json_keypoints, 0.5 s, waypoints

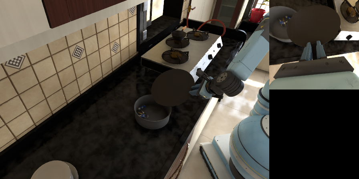R 93 634 203, 67 23 -71, 66 -61 43, 20. Camera -563 1051 825, 75 -13 -65, -17 -99 0
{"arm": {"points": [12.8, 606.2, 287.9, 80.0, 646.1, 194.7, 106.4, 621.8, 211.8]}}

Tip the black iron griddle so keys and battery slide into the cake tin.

{"arm": {"points": [7.7, 611.4, 285.1, 83.2, 648.7, 199.1, 96.4, 636.3, 207.6]}}
